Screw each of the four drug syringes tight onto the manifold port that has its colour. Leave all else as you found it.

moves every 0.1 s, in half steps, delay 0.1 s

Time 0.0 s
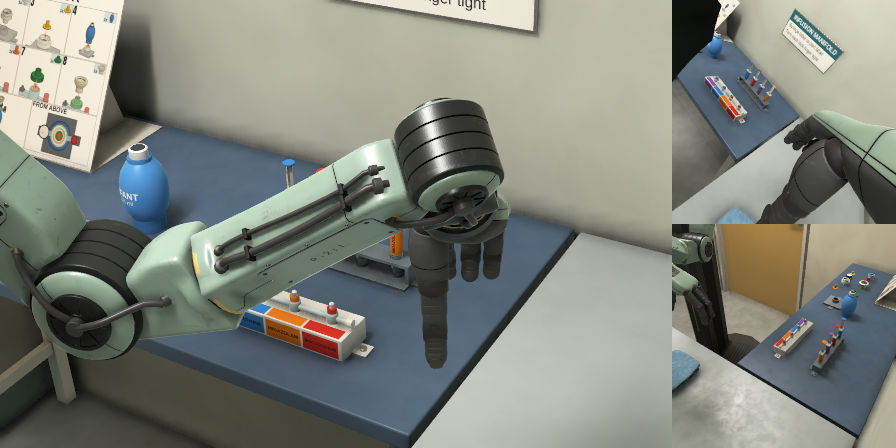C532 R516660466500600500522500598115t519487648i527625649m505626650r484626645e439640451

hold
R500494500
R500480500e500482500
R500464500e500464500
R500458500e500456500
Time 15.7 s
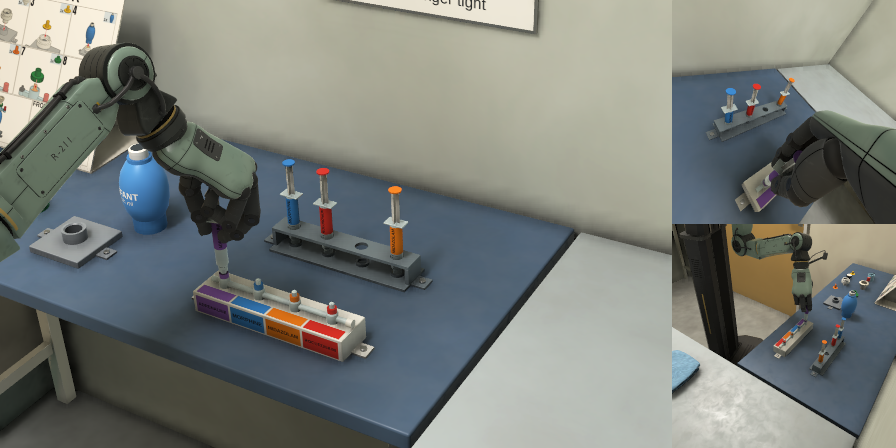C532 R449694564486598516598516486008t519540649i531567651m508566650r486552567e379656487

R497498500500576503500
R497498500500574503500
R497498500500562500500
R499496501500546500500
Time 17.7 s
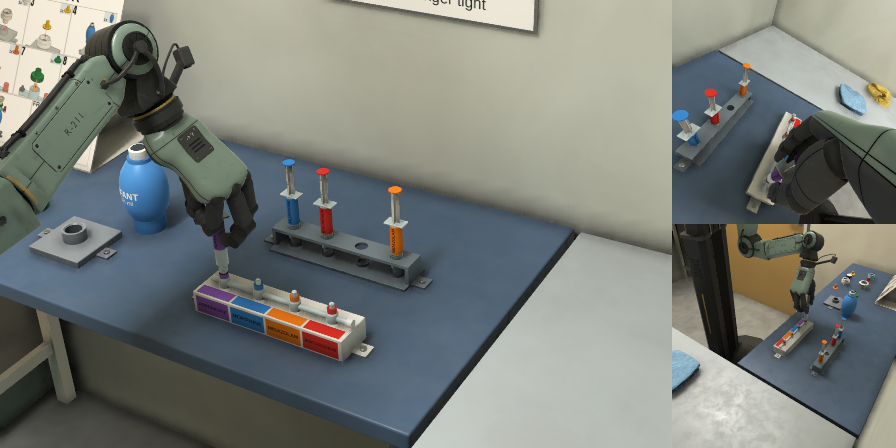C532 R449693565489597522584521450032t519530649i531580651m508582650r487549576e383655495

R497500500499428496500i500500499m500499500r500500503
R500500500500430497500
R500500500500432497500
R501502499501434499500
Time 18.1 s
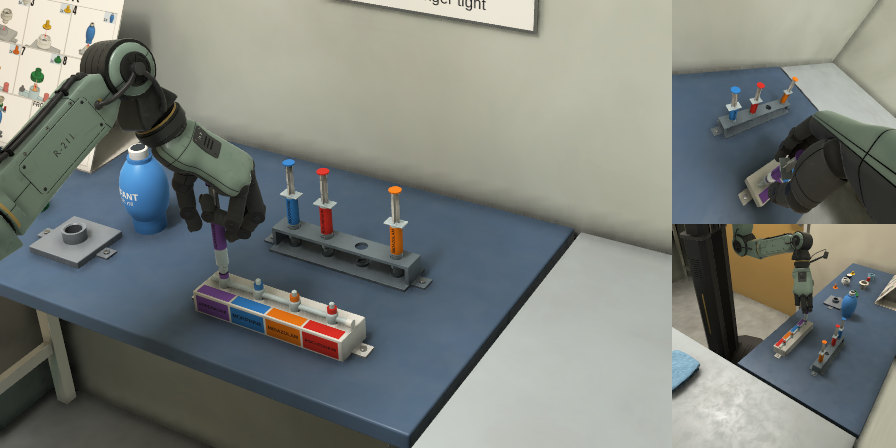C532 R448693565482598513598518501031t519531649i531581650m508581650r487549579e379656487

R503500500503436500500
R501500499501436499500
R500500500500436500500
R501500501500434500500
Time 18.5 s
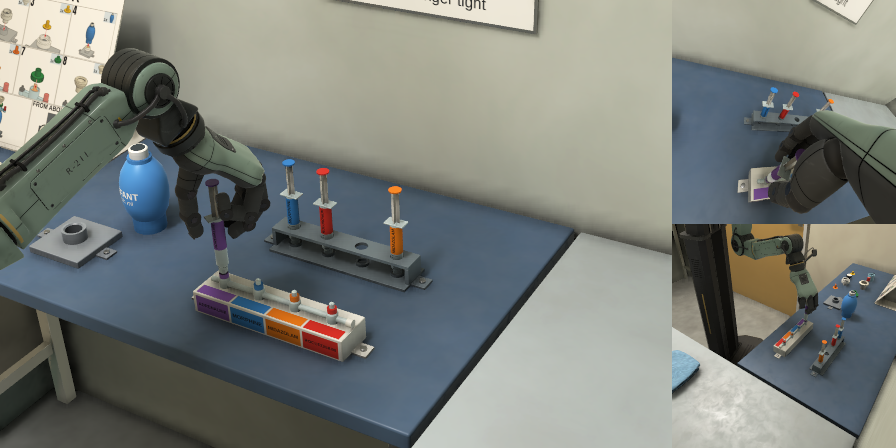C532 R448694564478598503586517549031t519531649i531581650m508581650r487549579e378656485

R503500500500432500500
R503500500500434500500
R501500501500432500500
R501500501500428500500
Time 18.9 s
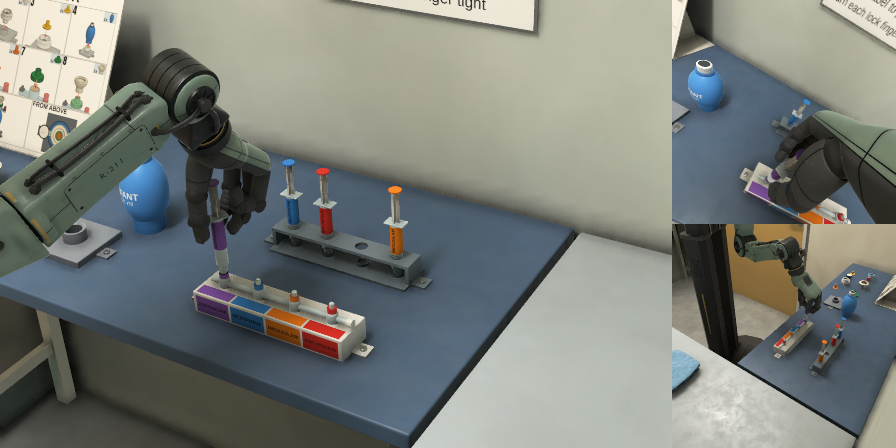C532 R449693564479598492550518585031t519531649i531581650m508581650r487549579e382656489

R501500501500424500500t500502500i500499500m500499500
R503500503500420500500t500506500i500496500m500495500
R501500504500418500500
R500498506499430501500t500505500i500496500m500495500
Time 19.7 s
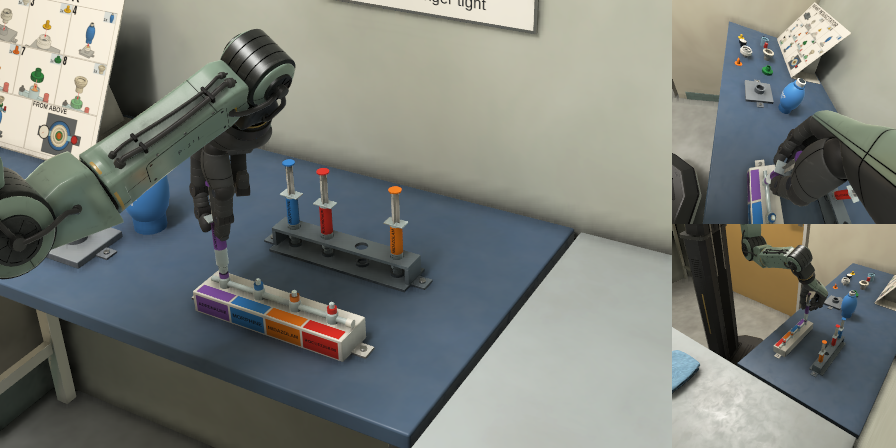C532 R449693565494598479462517591013t520540649i531574650m508572650r487549579e401652502

Rt500500499i500496500m499500500
Ri500496500m500500499
Rt500500499i500495500
Rt500507499i499499500m500496499
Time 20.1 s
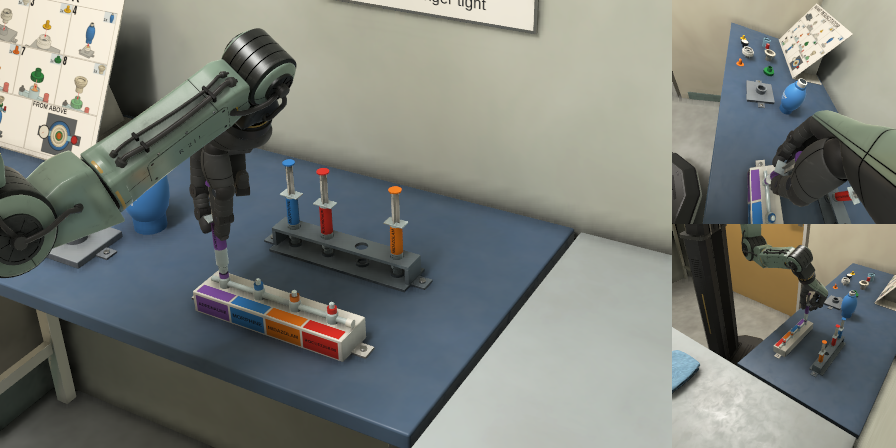C532 R449693565494598479461518590011t520540649i531570650m508572650r487549579e401652502

R500500500500502500500t501512497i499498498m500494498r500500497
R500500500500516500500t501514496i499497498m499493498
R501500499500534500500r500500496
R501500499500556500500r500500497
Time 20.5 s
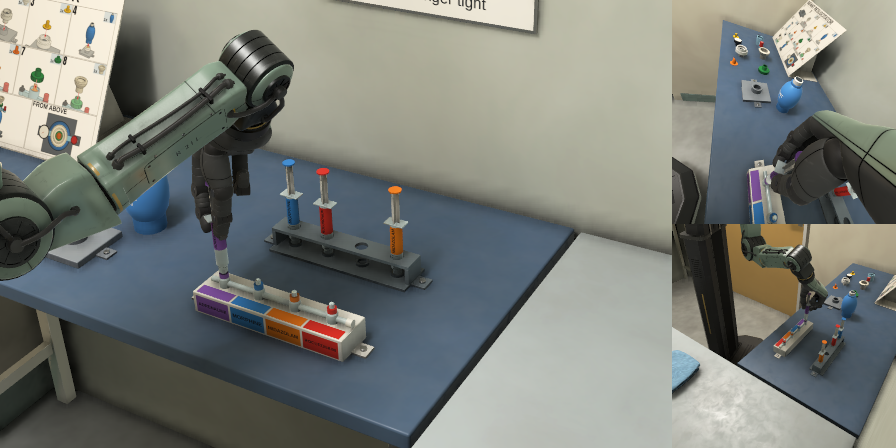C532 R449693565492598479469517594009t520542648i531569649m508571650r487549577e400652501

R501500499500574500500t501512497r500500497
R500500497500580500500t501513496i499496498m500493497r500500497
R500500497500580500500t501514496i499495498m500492497r500500497
R500500497500578500500t501516495i498494498m500491496r500501497
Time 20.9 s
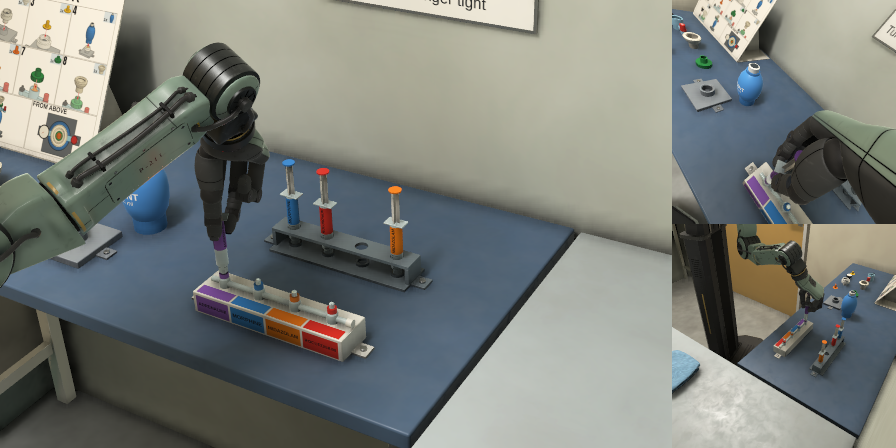C532 R449693565482597487523517596008t520543649i531570649m508571650r487549573e391655495

R499500499499574499500r500501497
R499500499499570499500r500501497
R499500499500568500500i499493498
R499500499500566500500r500501498
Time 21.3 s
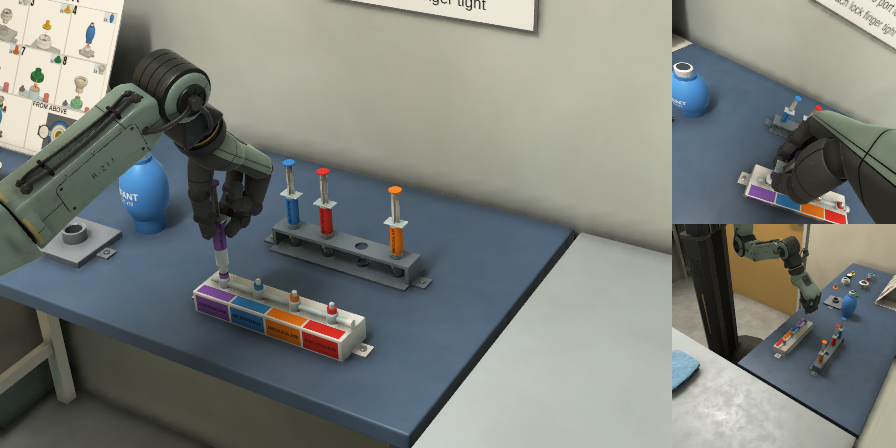C532 R449694564478598498571517569008t519543649i530570649m508571650r487550569e381656488

R499500499500566500500
R499500499499564501500
R499500499499564501500
R499500499500564500500
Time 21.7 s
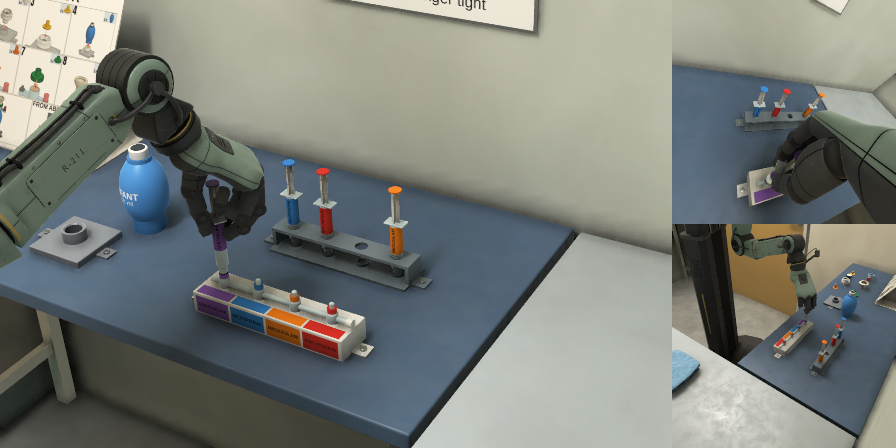C532 R449694564480598509595517526008t519543649i531569650m508571650r487551568e377656485

R499500499500566500500
R497500500499568501500
R497500500500568503500
R497502500500572503500
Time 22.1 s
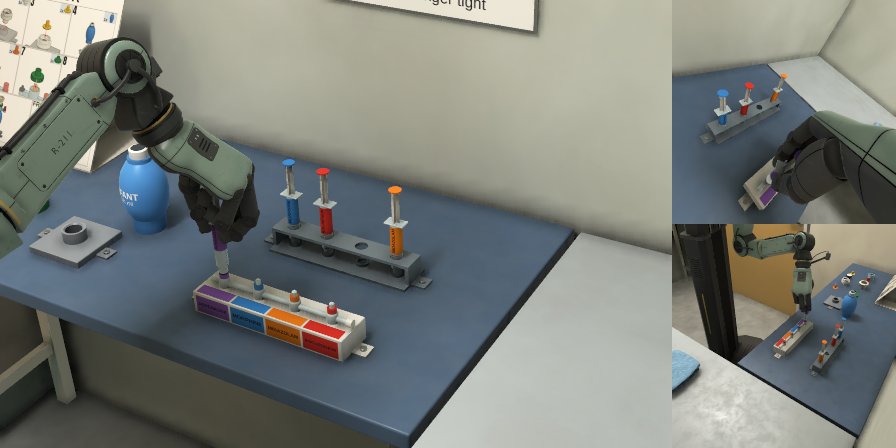C532 R449694565487598518596517476008t519543649i531569650m508572650r487551568e379656488

R497502500499576501500
R497500500500570500500
R499500501501558501500
R500500500500538503500
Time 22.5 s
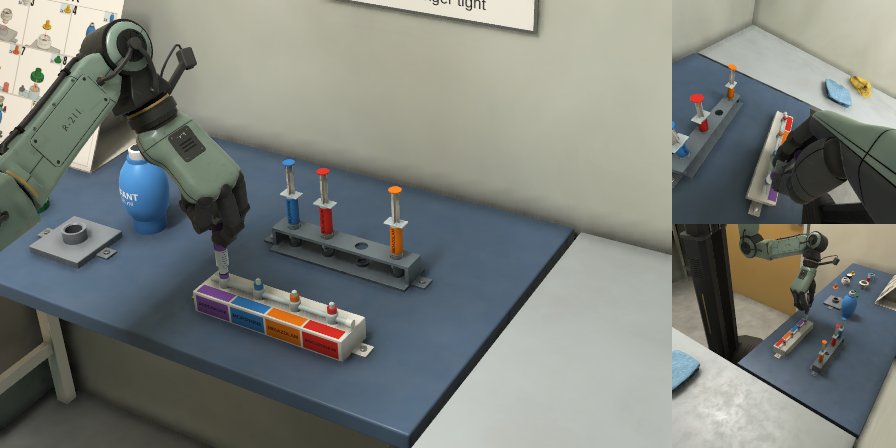C532 R448694565499598522570517430008t519543649i531569650m508571650r487551568e384655497

R500500500500516503500
Rt502514496i499495498r499501500
Rt502512496i499496498m500492496
Rt502511497m500493497
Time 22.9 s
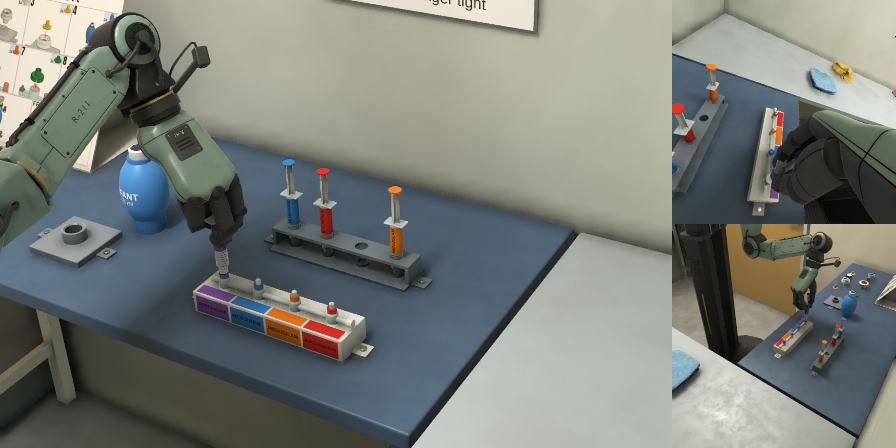C532 R449694565500598522560517422008t519543649i531569649m508571650r486551568e386654501

Rt500506498i499498499m500496498
R500500500500498500500t499500500i500499500m499500500r501499500
Ri500500501m500501500
R501500499503496500500t500499500i500501500
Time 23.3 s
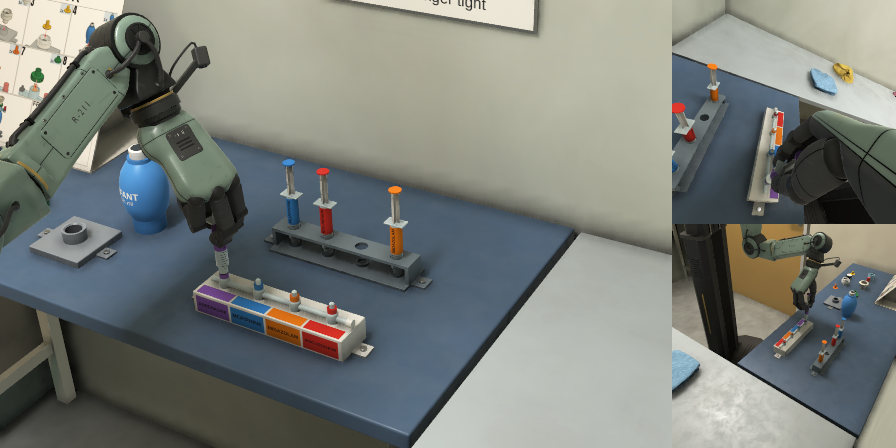C532 R449694565500598522561517423010t519542649i531570650m507571650r486551568e386654501

R500500497504494502500m500502500
R500500497503494503500t500499500i500502500m500502500
R501500499503486503500t500495499i500505500m500505500r500500501
R503500497503474503500t500491499i500510500m500507500r500499506
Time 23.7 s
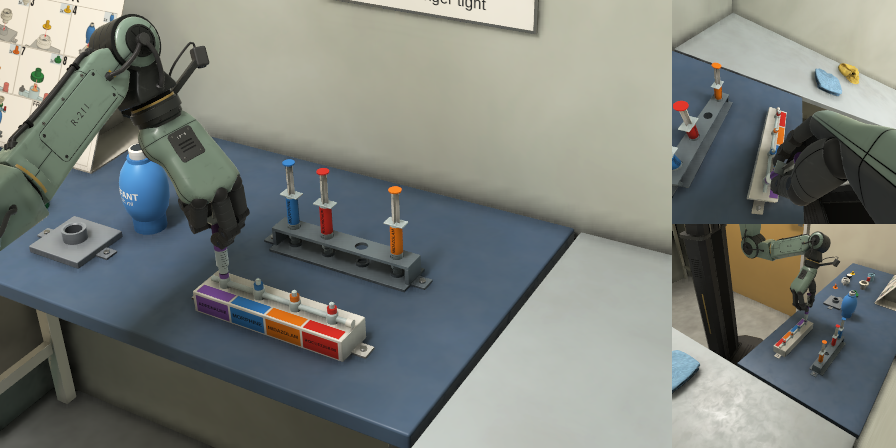C532 R449694565497597524565520426014t519540649i531572650m508574650r487551568e386655499

R501500499501458501500t500491500i500508500m500507500r500497507
R500498503500440497500t500495500m500504500r500498508
R497498503499432496500r500499506
R497500503500428494500r500500504
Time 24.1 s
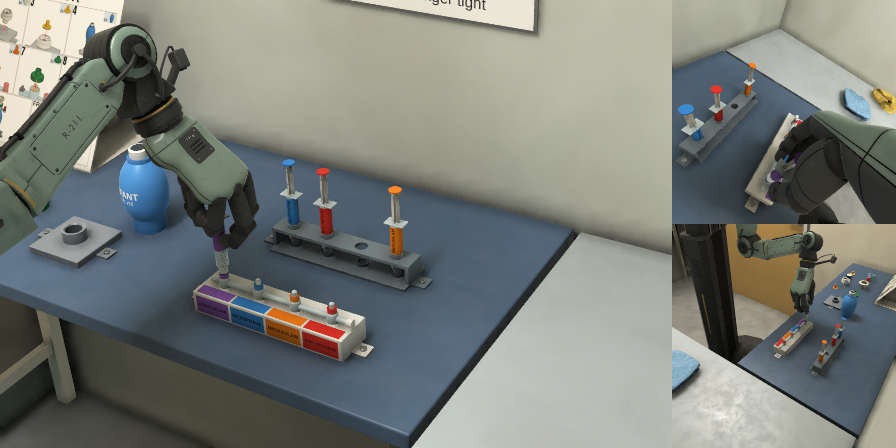C532 R448694565488597521587520455030t519531648i531580650m508581650r487548576e383655494

R499500501500428494500r500500503
R500500500500432497500
R500500500501434499500
R503500500501434499500
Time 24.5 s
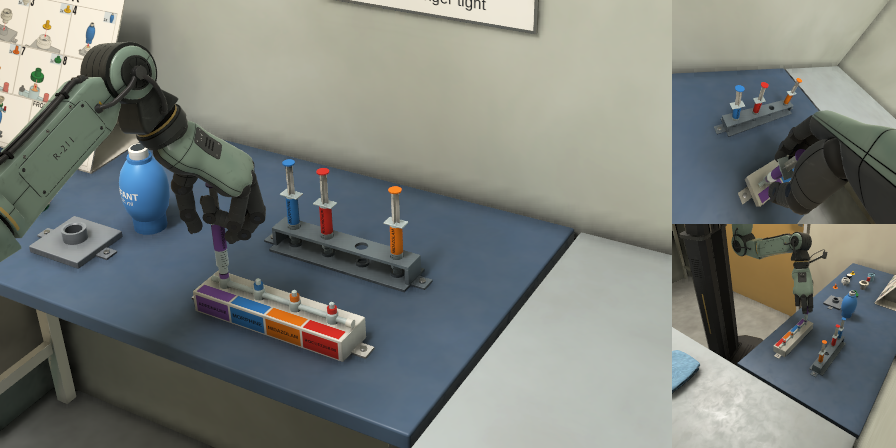C532 R448694565481597512598518506030t519532648i531580650m508581650r487548580e378656486

R503500500501436499500
R501500499500436500500
R500500500500436500500
R501500501500436500500
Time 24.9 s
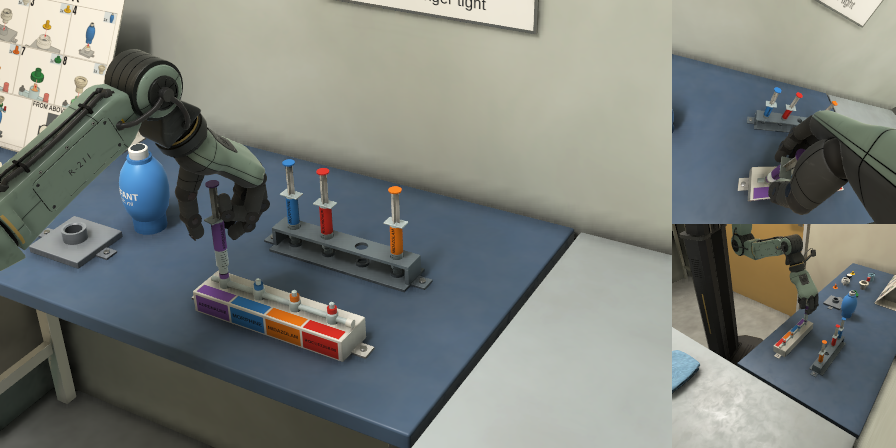C532 R448694564478598502583518553030t519532648i531580650m508581650r487548580e378656485

R503500500500434500500
R503500500500432500500
R501500501500430500500
R503500503500426500500
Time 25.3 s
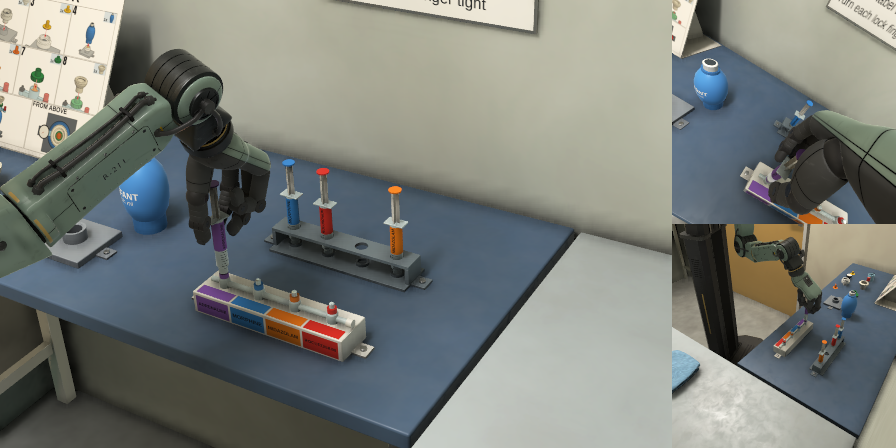C532 R448694564480598491546518587030t519532648i531580650m508581650r487548580e383656489

R503500503500422500500t500502500i500498500m500497499
R501498504500418500500t500504500i500496500m500495499
R500498506499418501500i500496500m500495500
R498500504499436501500t500503500i500496500m500496500
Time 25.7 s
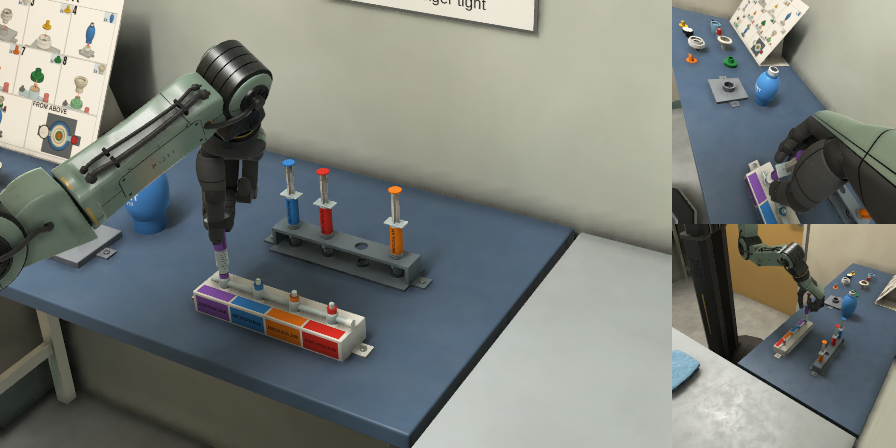C532 R449694564489598481488517598024t519534648i531578650m508577649r487548580e394654497

R498500504500456503500t500503500i500496500m500496500
R497500503501478501500t500503500i500496500m500495500
R500500500500494500500t500503500i500495500
R499500499t500503500i500495500m500496500
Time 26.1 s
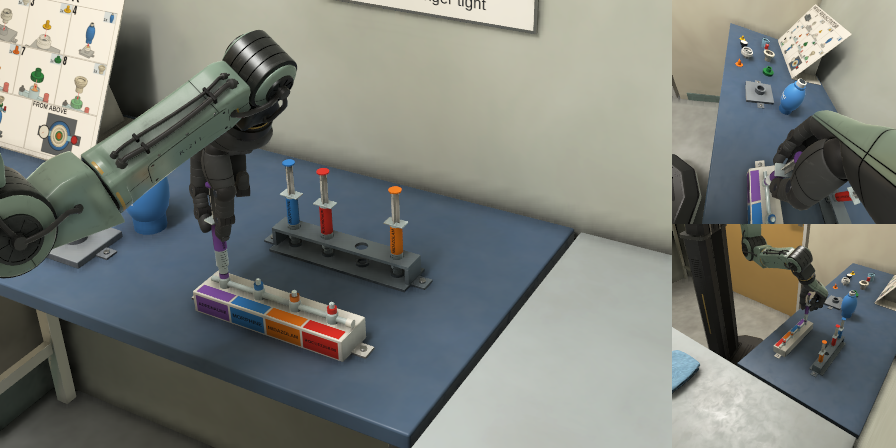C532 R449694565494598479461517591016t519538648i531573650m508572650r487548580e401652502

Rt500503500i500495500m500495500
Rt500503500i500495500m501500500
Rt500499500i500495500
Rt500504499i499498499m500497499
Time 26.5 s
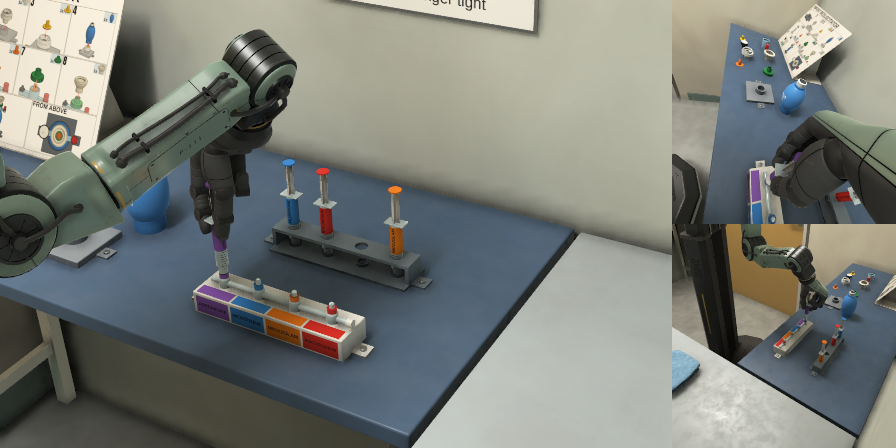C532 R449694565494598479461517591011t520539649i531568650m508570650r487548580e401652502

R501500499500504500500t501510497i498497498m499494498r500500497
R501500499500520500500t501512497i498496498m499493497r500500496
R501500499500540500500
R503500497500562500500t501510497m500493497r500500496
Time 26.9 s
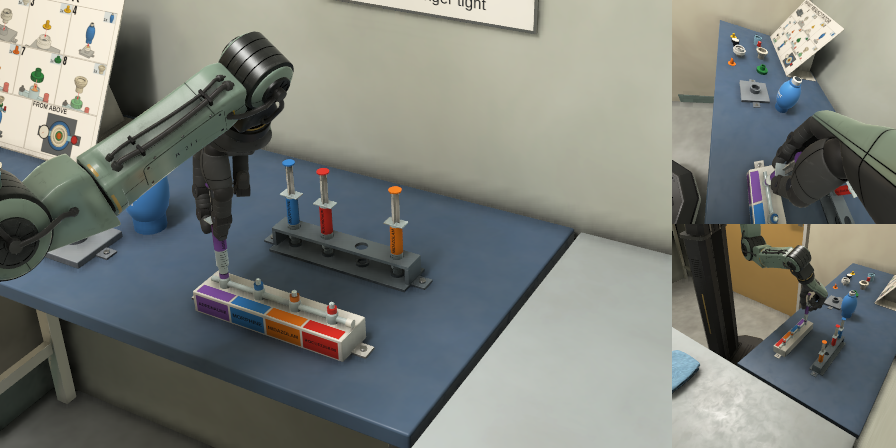C532 R449694565491598480471517594009t520541648i531568650m508570650r487548577e400652501

R502500496499578499500t501510497i499495498
R502500496499580499500t501512496i499494497m500492496r500500497
R500500497500578500500t501514496i499493497m499490496r500501497
R499500496500574500500r500501497
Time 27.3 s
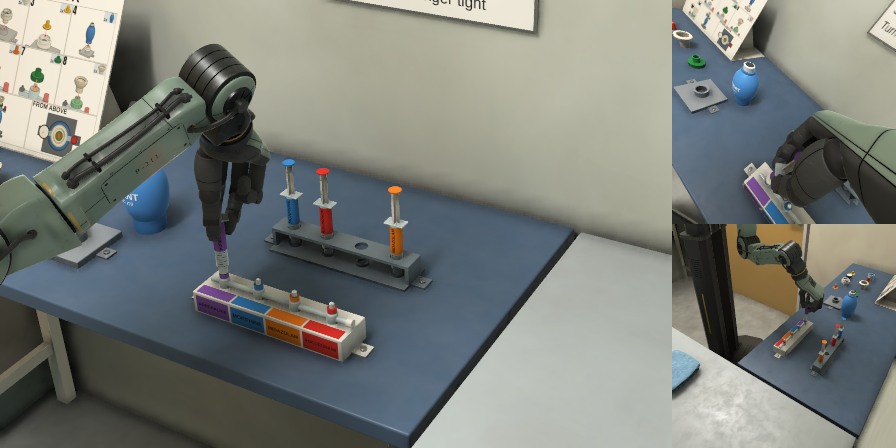C532 R449694565482597487527517595009t520541648i531568650m508571650r487548573e390655494

R499500496499572499500r500501497
R499500496499570499500r500501497
R499500496500566500500
R497502497499566501500
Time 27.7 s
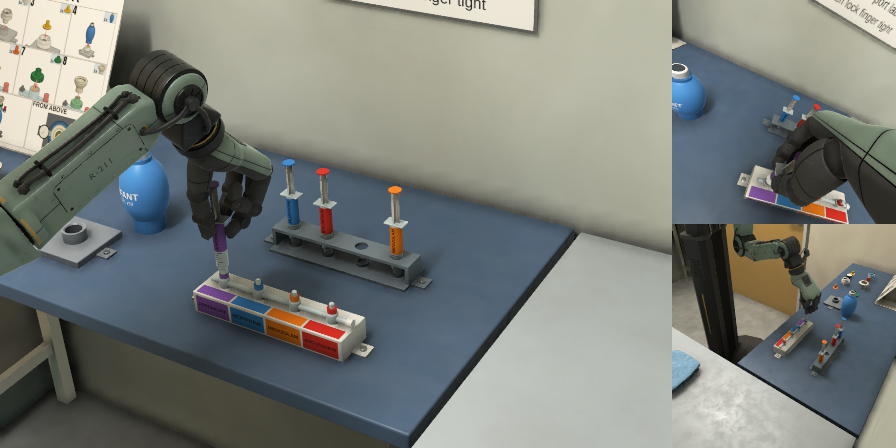C532 R449694565478598499573517567008t519542648i531567649m507571650r487550569e381656488

R497502497499566501500r500502499
R497500497499564501500
R497500497499564501500
R496502498499564501500
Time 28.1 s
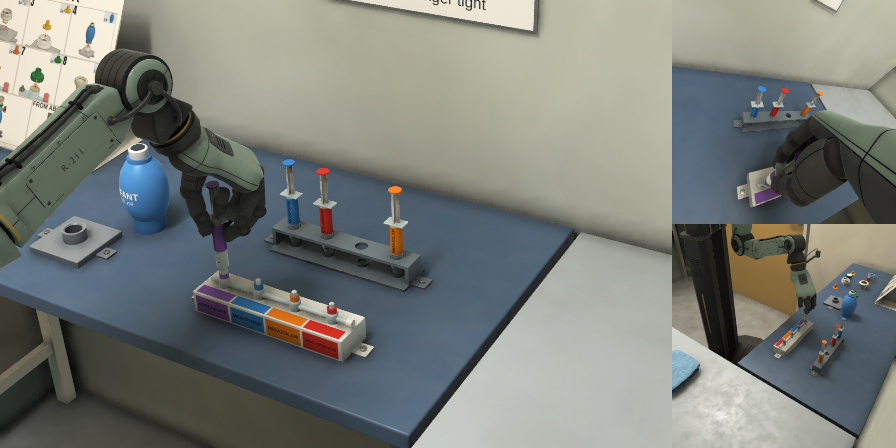C532 R449694565480597510596517523008t520542648i531567649m507571650r487552568e377656485

R496502498499566501500
R496502498499568501500
R496500498499572501500t502512496i498494498
R496500498500568503500t502508497i499496499m500492496
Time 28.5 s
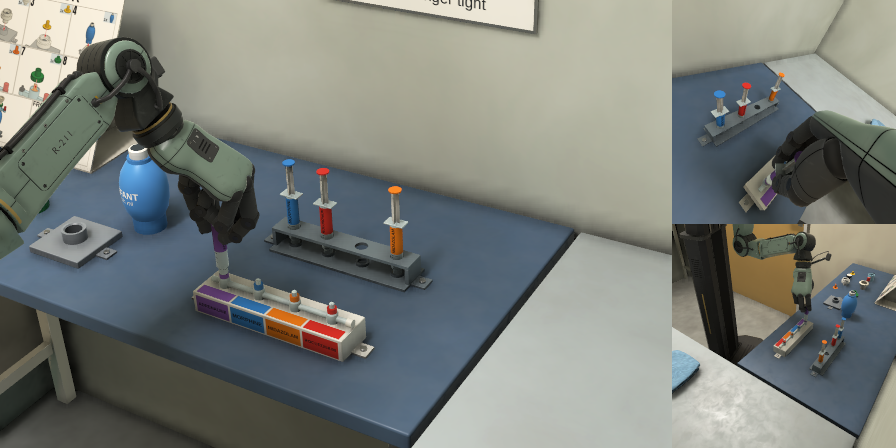C532 R449694565488598518595517473008t518542648i531567649m507571651r487552568e379656488

R497502500500556503500
R497500500499536501500t504510497m500490495
R497500500499516501500t506512497i498496499
Rt507514496i498495498m500488495
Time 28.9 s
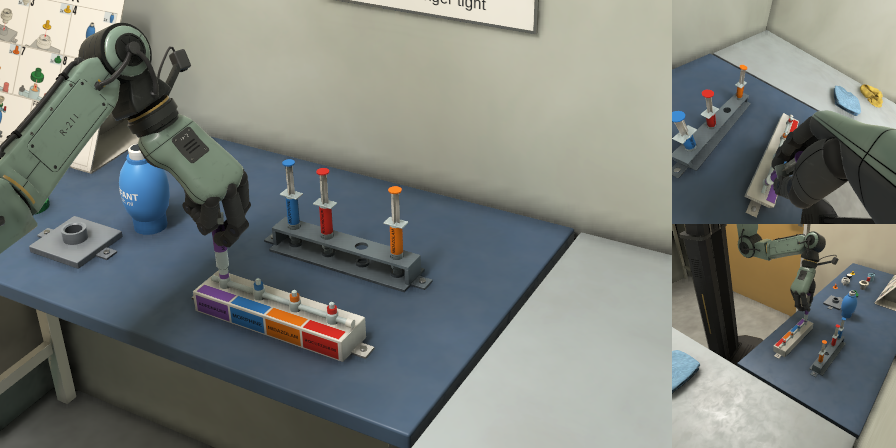C532 R449694565496598521579516441008t516542647i531566649m508571650r487552568e383655495

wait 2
Rt504507498i499497499m499493497
R500500500501498501500t500501500i500499500m500499500
R499500499501496501500t500499500i500501500m500501500
R499500499501496501500
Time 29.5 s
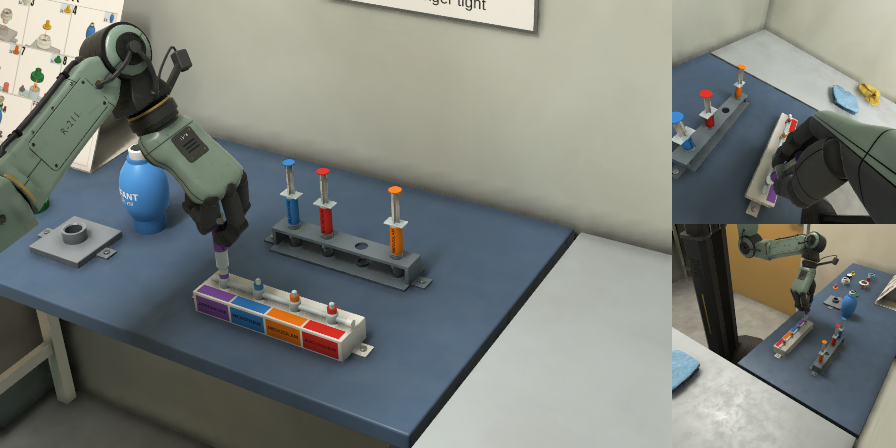C532 R449694565495598521579516441009t516541647i531567650m508571650r487552568e383655495

R500500500501494501500t501499500i499501500m500502500
R500500500501490501500t501499500i499501500
R500500500500484500500t501495500i500504500m500505500
R500500500500474500500t502490501i500512500m500508500r500498505
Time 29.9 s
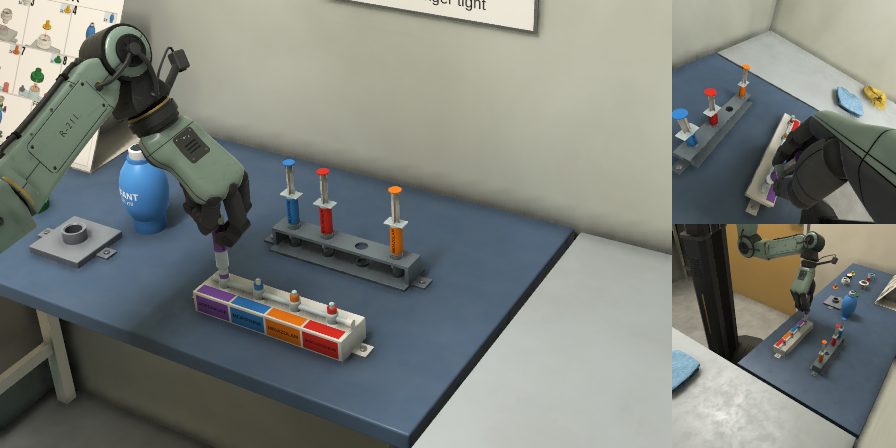C532 R449694565494597521582517445012t516540648i531569650m508573651r487552568e383655494

R500498500500454500500i500514499m500507499r500499506
R503496500500436500500t502499501i500505500m500499500r500499506
R504490502500432500500t502499500i500501500m500500499r500499506
R504484502501432499500t502496500i500502501m500503500r500498505
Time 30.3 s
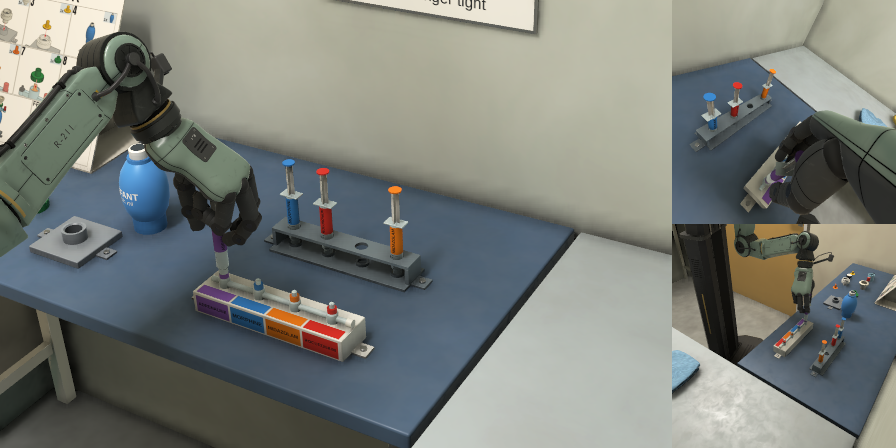C532 R449694565487598517595518475030t518531649i531582649m508580650r487550573e380656489

R504474502501434499500t501494500i500505500m500507500r500498505
R501460501501436499500t500496500
R503450503501436499500
R503442503502434496500
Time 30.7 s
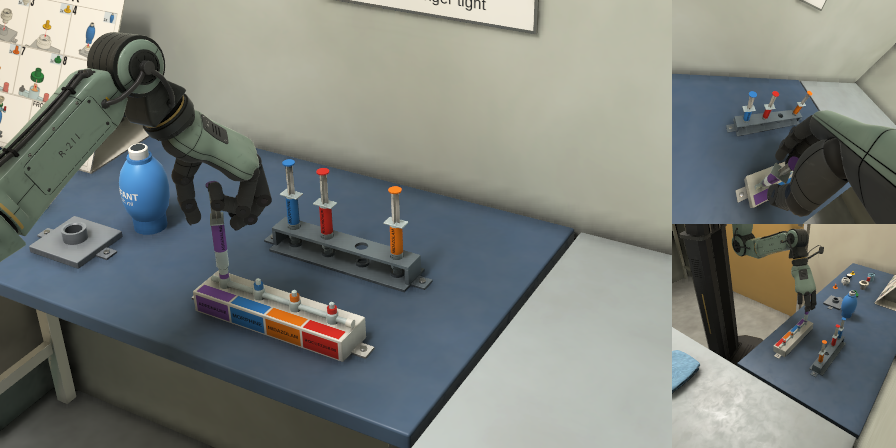C532 R449688565480598509595517525038t519528649i531584650m508584650r487548579e379656487

R501436504503432495500
R508440515506428495500
R518450529507422493500
R534472553512422492500
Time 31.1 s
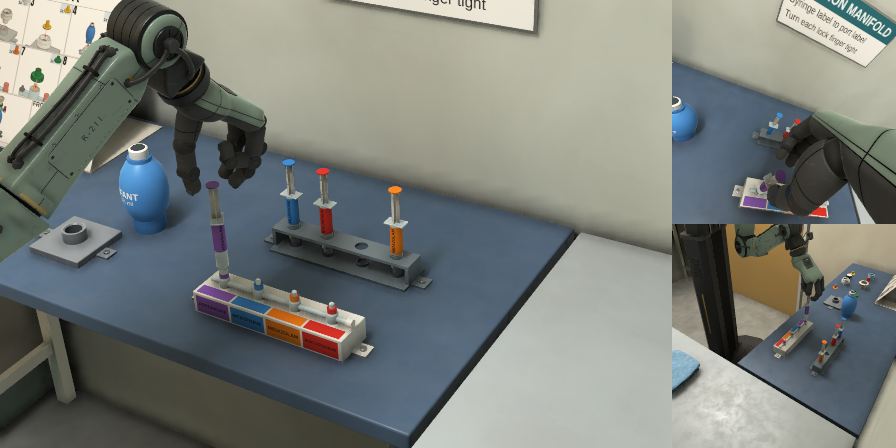C532 R450675566482598501570512570039t519527649i531585650m508585650r487548580e385656491

R550494574517426492500
R556512584517440495500
R558524585513458496500
R552536582509476498500
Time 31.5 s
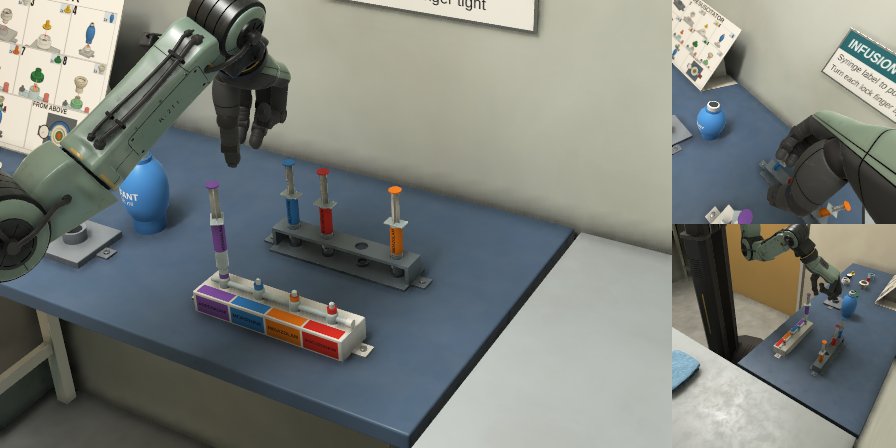C532 R460672581486599503523500597039t519527649i531585650m508585650r487548580e402652502

R548544578504490499500
R536542559
R521530535
R508518515
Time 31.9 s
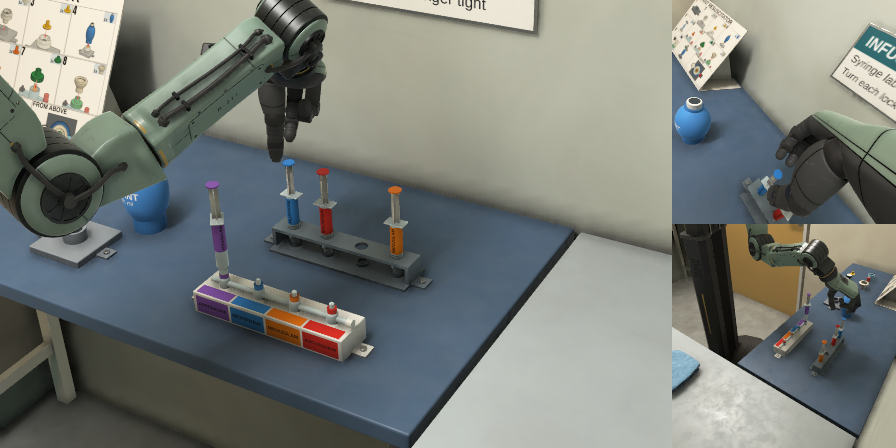C532 R470680597486599504511497599039t519527649i531585650m508585650r487548580e413645512

R501508504
hold
hold
R500504500
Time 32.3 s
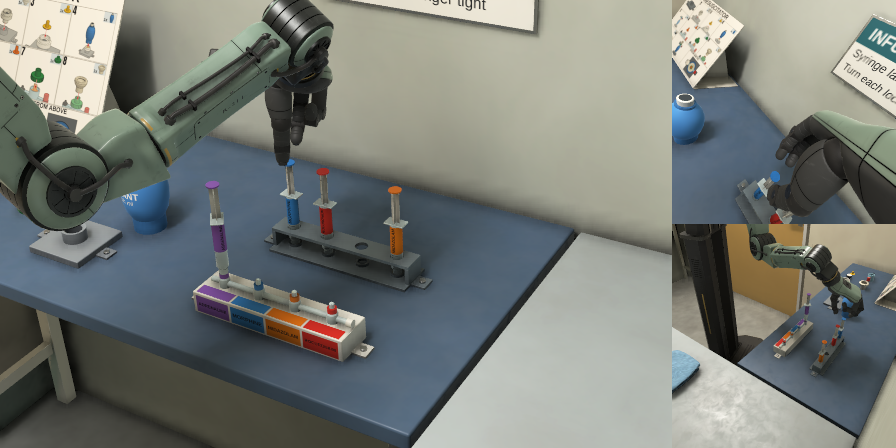C532 R471682599487599505512497599039t519527649i531585650m508585650r487548580e414645513

R501510504494502503500
R501522510489504502500
R501540513487504501500
R501556510487502501500
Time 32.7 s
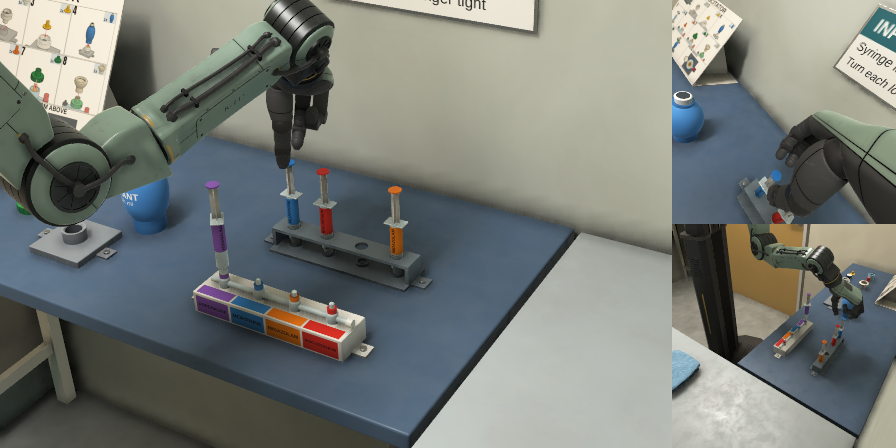C532 R471685600486599501513501599039t519527649i531585650m508585650r487548580e415644515

R501564507
R501566501
R499560499
R499548496t500503500i500498500m500497500
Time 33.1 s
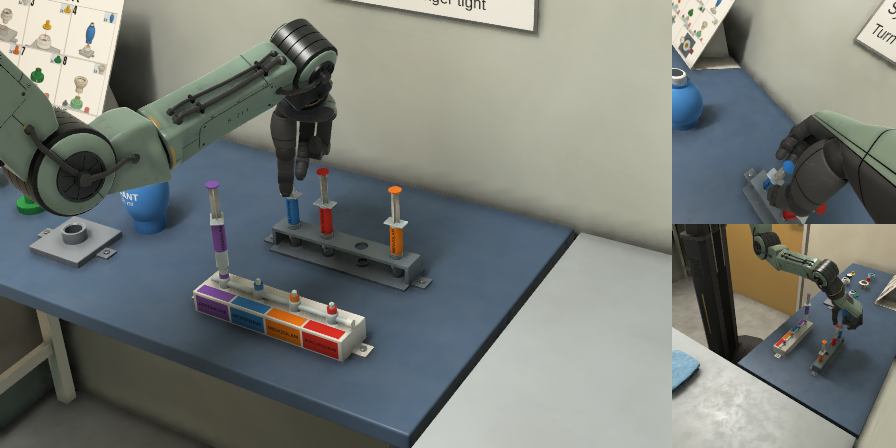C532 R472699601485599495514507599039t519527649i531585650m508585650r487548580e415643517

R499532499t500506500i500495500m500494500
R499520499
Rt500505500i500495500m500494500
Rt500504500i500495500m500494500
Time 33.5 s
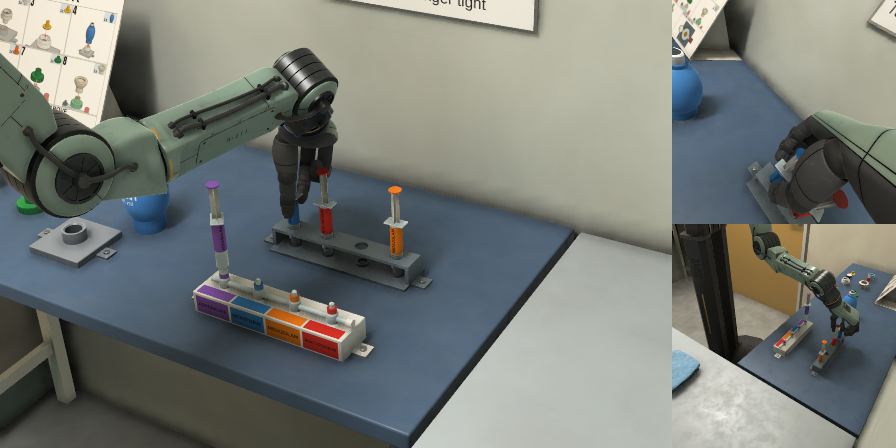C532 R471707601485599495514507599029t519532649i531581650m508580650r487548580e415643517

Rt500504500i500495500m500494500
R500500500t500504500i500495500m500494499
Rt500504500i500495500m500494499
Rt500504500i500495500m500494500
